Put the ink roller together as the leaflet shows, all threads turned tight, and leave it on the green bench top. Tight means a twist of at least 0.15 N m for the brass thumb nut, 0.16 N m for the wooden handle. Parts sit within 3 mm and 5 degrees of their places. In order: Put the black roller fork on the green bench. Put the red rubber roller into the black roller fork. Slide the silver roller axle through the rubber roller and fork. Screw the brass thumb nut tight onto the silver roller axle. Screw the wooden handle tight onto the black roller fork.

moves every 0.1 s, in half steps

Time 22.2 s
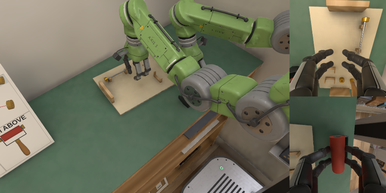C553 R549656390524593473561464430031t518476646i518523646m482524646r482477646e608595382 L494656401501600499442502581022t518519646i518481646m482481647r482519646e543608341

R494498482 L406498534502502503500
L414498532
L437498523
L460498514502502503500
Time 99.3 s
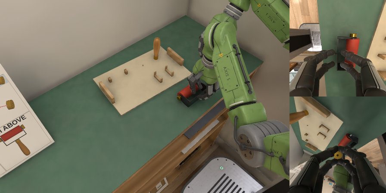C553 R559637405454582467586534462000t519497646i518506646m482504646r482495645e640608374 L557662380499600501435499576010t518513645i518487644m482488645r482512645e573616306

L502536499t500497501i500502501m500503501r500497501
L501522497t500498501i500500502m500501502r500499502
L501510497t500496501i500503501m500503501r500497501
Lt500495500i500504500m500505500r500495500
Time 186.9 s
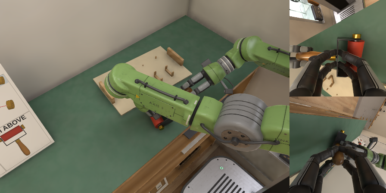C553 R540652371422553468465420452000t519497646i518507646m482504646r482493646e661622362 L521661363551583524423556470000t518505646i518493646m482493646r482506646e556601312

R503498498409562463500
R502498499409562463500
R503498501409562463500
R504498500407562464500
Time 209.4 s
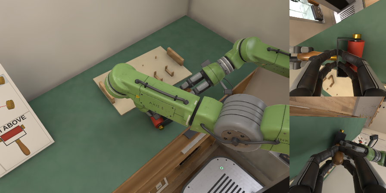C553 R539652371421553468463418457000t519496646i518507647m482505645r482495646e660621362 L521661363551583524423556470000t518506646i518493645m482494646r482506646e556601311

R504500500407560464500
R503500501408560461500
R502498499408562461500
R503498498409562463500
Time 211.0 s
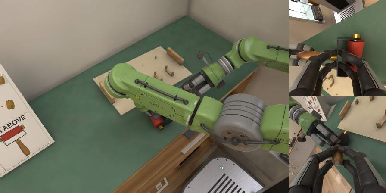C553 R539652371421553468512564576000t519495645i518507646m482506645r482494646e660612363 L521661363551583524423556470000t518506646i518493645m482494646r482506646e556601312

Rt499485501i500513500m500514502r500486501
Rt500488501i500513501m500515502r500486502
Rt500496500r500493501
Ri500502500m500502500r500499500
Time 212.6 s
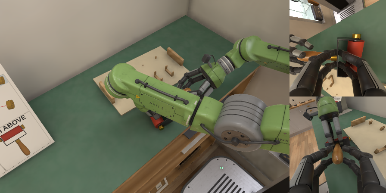C553 R540652371421553468467509594023t518480647i518519647m482519647r482480647e660615362 L521661363551583524423556470000t518506646i518493645m482494646r482506646e556601311

R502498499588440536500
R502500499587442535500
R502500499588442536500
R503498498588440536500
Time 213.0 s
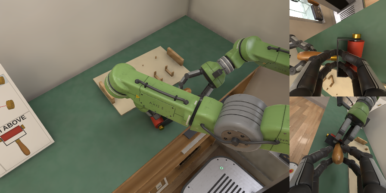C553 R540652371421553468439444556023t518480647i518519647m482519647r482480647e661618362 L521661363551583524423556470000t518506646i518493645m482494646r482506646e556601311

R503498498586440536500
R502498499586442536500
R502500499588442536500
R502500499588440536500
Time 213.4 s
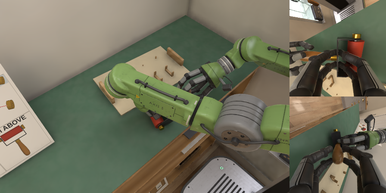C553 R540652371421553468450415483023t518480647i518519647m482519647r482480647e661621362 L521661363551583524423556470000t518506646i518493645m482494646r482506646e556601311

R502500499588440536500
R502498499588442536500
R503498498588442536500
R503498498588440536500
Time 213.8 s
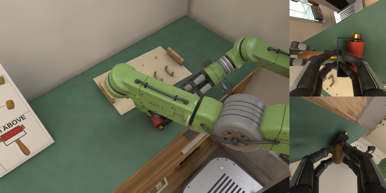C553 R540652371421553468493441420023t518480647i518519647m482519647r482480647e661623362 L521661363551583524423556470000t518506646i518493645m482494646r482506646e556601311

R502500499588440536500
R502500499588442536500
R502498499588442536500
R502498499588442536500
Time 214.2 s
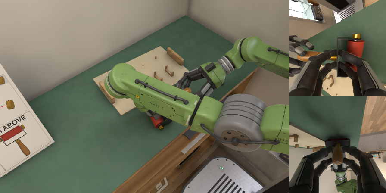C553 R540652371421553468541505409023t518480647i518519647m482519647r482480647e660624362 L521661363551583524423556470000t518506646i518493645m482494646r482506646e556601311

R501500497588442536500
R499500498582444533500t500503500i500497500m500497500r500503500
R499500498552464521500t500505500i500495500m500495500r500505500
Ri500495500m500495500r500505500
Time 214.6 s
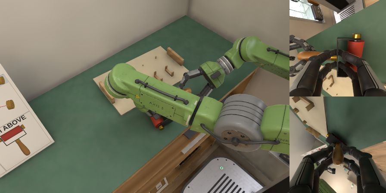C553 R539652371421553467561558446018t518483647i518517647m482517647r482483647e660626363 L521661363551583524423556470000t518506646i518493645m482494646r482506646e556601311

R503500498t500505500i500495500m500495500r500505500
R503500498500500500500t500505500i500495500m500495500r500505500
Rt500505500i500495500m500495500r500505500
Rt500505500i500495500m500495500r500505500
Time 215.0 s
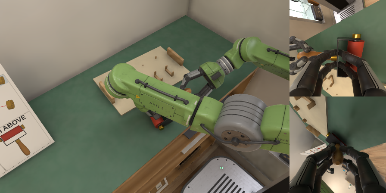C553 R539652371422553467561559447006t518489647i518511647m482511647r482488647e660626363 L521661363551583524423556470000t518506646i518493645m482494646r482506646e556601311

Rt500505500i500495500m500495500r500505500
Rt500505500i500494500m500495500r500506500
Rt500502499i500497499m500498499r500503499
Rt500511495i500483492m500484492r500517492
Rt500521488i500470482m500471482r500529482
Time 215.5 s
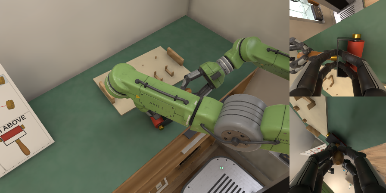C553 R539653371422553467561558447000t519493647i518507647m482506646r482493647e660626363 L521661363551583524423556470000t518506646i518493645m482494646r482506646e556601311

Rt500523487i500468480m500469481r500532480
Rt500518491i500474485m500475486r500526485
Rt499517491
hold
R504498500495504499500
R503498501463526484500
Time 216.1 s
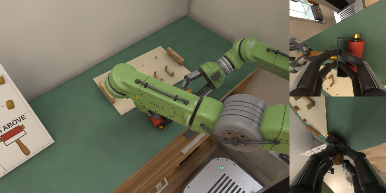C553 R539653371421553467561557445000t519495646i518506646m482504646r482494646e660626363 L521661363551583524423556470000t518506646i518493645m482494646r482506646e556601311

R503498501429548470500t499518489i500473483m500474484r500528483
R504498500412560464500t499521488i500470481m500471482r500531481
R504498500409562463500t499523486i500467477m500468478r500533478
R503498498409562463500t499524485i500465476m500467477r500535476
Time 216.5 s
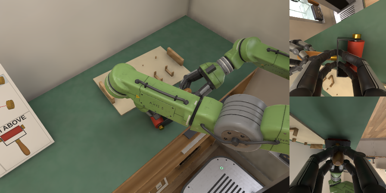C553 R539653371422553468538500407000t519495646i518505646m482504646r482494646e660624363 L521661363551583524423556470000t518506646i518493645m482494646r482506646e556601311

R503496501409562463500
R503498501406562462500
R503498501407562464500
R504498500409562463500
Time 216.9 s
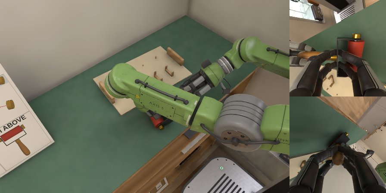C553 R539653371421553468488435425000t519495646i518505646m482505646r482495646e660623362 L521662363551583524423556470000t518505646i518493645m482494646r482506646e556601311

R504496500409562463500
R504498500408562461500r500533477
R503498501406562462500
R503498501406562462500
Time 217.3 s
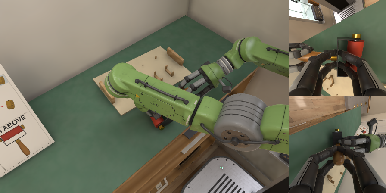C553 R539653371422553468446416494000t519494646i518503646m482506646r482497645e660621363 L521661363551583523423556470000t518505646i518493645m482494646r482506646e556601312

R503496501407562464500i500468477
R504498500408562461500
R504498500408562461500
R504498500406564462500
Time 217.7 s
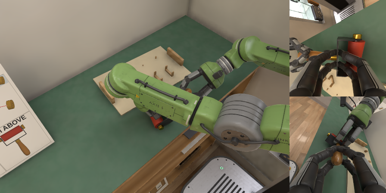C553 R539652371422553467441454567000t519493647i518502645m482507646r482498645e660618363 L521661363551583523423556470000t518505646i518493645m482493646r482506646e556601312

R503498501406564462500
R504498502407564459500m500461474r500527480
R504498502407564459500r500524482
R504498500408564461500i500472479m500458472
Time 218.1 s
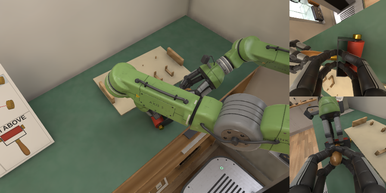C553 R539652371422553467477524594000t519491647i518500645m482512649r482504642e660615363 L521661363552582523423556470000t518506646i518493645m482493646r482505646e556601312

R504500500413560463500 Li500532478r500469480
R504498500445538477500
R503496501479516492500i500472479m500459473
Rt500520489i500482487m500469482r500513490
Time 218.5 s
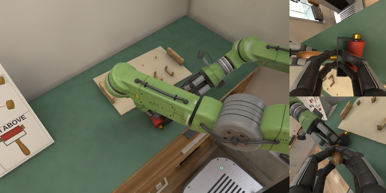C553 R539652371421553468509562578000t519491647i518500645m482512648r482504642e660613363 L521661363551583523423556470000t518505646i518493645m482493646r482506646e556601312

Rt500503496i500502497m500490493r500494500
Rt500492499i500517502m500505498r500479504
Rt499491500i500519503m500507499r500476505
Ri500522504r500472506
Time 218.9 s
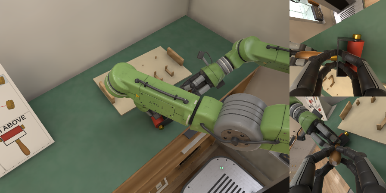C553 R539653371421553468509562578008t519484646i518509645m482515647r482494644e660613363 L521661363551583523423556470000t518506646i518493645m482493646r482506646e556601312

R504498500t499496500i500515502m500504500r500477504
Rt500498500i500504500r500490501
Ri500499500r500502500
Rt501500500r500506500
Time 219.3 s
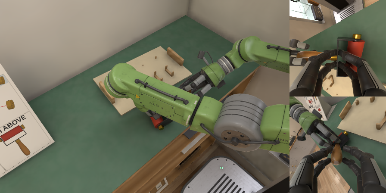C553 R539652371421553468510562578024t518480647i518521647m482519647r482475647e660612362 L521661363551583524423556470000t518506646i518493645m482493646r482506646e556601312

Rt500501500r500506499
hold
hold
R507496500t500497500i500502500m500503500r500499500
R514490504t500497500
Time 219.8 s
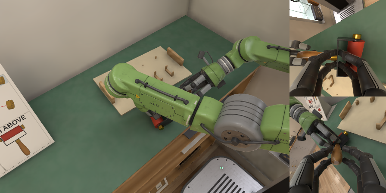C553 R540652371421553468510562578023t518481647i518520647m482519647r482480646e660612362 L521661363551583524423556470000t518506646i518493645m482493646r482506646e556601312

R526482508
R535476512r500499500
R541472515
R541470515e519498477
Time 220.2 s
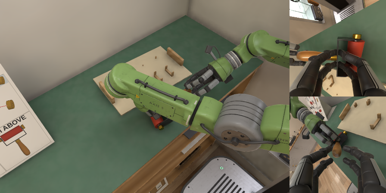C553 R546648374421553468510562578027t518478647i518521647m482522647r482479646e664610359 L521661363551583524423556470000t518506646i518493645m482493646r482506646e556601312

R538468513e516508479 L503500498499498505500e502502499
R531468510 L504500500497498511500
R521474508 L508502502493500520500
R514484504 L513506502490500527500
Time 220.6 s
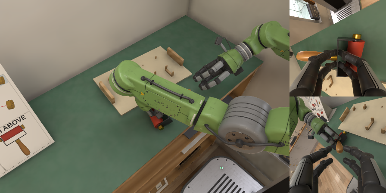C553 R553642376421553468510562578027t518478647i518521647m482522647r482479646e667610355 L521662363544587521419549468000t518506646i518493645m482493646r482506646e559602310

R507492500 L513508502489500529500
L511508503489500532500
L511508503487500533500
L511510503489500532500
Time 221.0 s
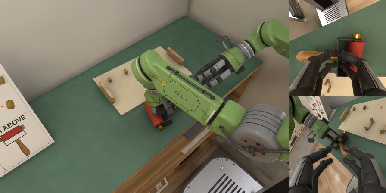C553 R553641377421553468510562578027t518478647i518521647m482522647r482479646e667610355 L523664364522597512410525465000t518506646i518493645m482493646r482506646e568605307

L511510503490498531500
Re496514500 L508510502490498527500t500483491i500525485m500528483r500475485e521520481
R502498499 L507508500492500518500t500494497i500509496m500510495r500491496
L504504500495500512500t500501500i500499500m500499500r500501500
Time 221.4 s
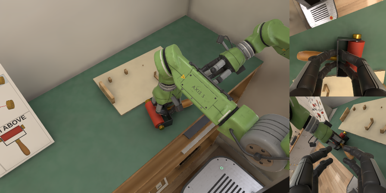C553 R554641376421553468510562578027t518478647i518521647m482522647r482479646e667611355 L524666364503600505407505463000t518506646i518492645m482493647r482506646e572609303

Lt500502500r500501500
Lt500502500i500499500m500499500r500502500
Lt500502500i500499500m500499500r500502500
Lt500506500i500495500m500495500r500506500
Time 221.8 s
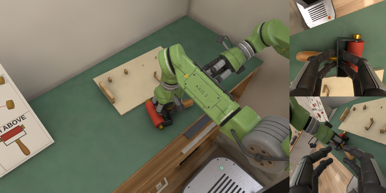C553 R554641377421553468510562578027t518478647i518521647m482522647r482479646e667611355 L524667364501600504407502463002t518509646i518490646m482490647r482508646e573609303

Lt500509500i500489500m500490499r500512500
Li500491501m500492500r500513500
R500500500 Li500495501m500495500r500513500
R497500499 Li500500501r500511501
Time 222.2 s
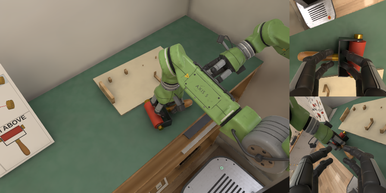C553 R554640377421553468510562578027t518478647i518521647m482522647r482479646e667611355 L524666364501600504407502463020t518517646i518481646m482482647r482516645e573609303

Li500501500
hold
Lr500505502
Lr500504502
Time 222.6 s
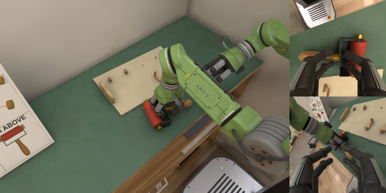C553 R553640377421553468510562578027t518478647i518521647m482522647r482479646e667611355 L524666364500600504407502463019t518517646i518482646m482482647r482521646e573609303

Lr500502502
hold
Lr500500501
L500502500r500500501
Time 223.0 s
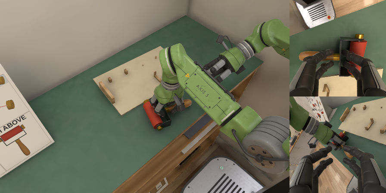C553 R553641377421553468510562578027t518478647i518521647m482522647r482479646e667611355 L524666364500600504407502463019t518517646i518482646m482482647r482521647e573609303

L500496500r500499501
L499482498
L499462498r500498499
R502500499 L502448499r500497499
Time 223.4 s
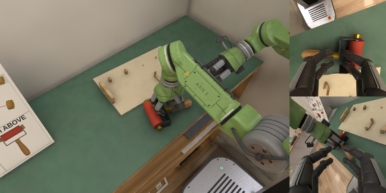C553 R553641377421553468510562578027t518478647i518521647m482522647r482479646e667611355 L524662364501600504407502463019t518517646i518482646m482482647r482520648e573607303

L503438501
L502442499
L502456499
L502474499
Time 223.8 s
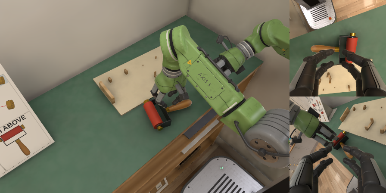C553 R553641377421553468510562578027t518478647i518521647m482522647r482479646e667611355 L524651364501600505407502463019t518517646i518482646m482482647r482518647e572603303

L500488500
hold
hold
hold
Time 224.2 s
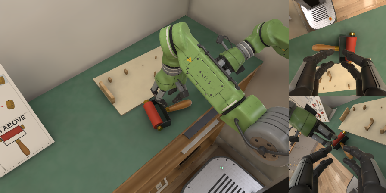C553 R553641377421553468510562578027t518478647i518521647m482522647r482479646e667611355 L524649364501600504407503463019t518517646i518482646m482482647r482518647e572602304

hold
hold
hold
hold
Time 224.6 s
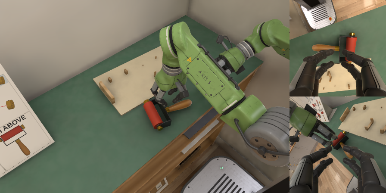C553 R553641377421553468510562578027t518478647i518521647m482522647r482479646e667611355 L524649364501600504407503463019t518517646i518482646m482482647r482518647e572602304

hold
hold
hold
hold
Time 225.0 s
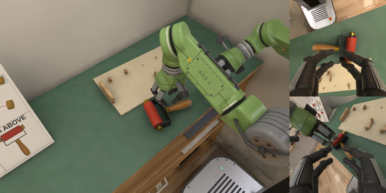C553 R553641377421553468510562578027t518478647i518521647m482522647r482479646e667611355 L524649364501600504407503463019t518517646i518482646m482482647r482518647e572602304

done
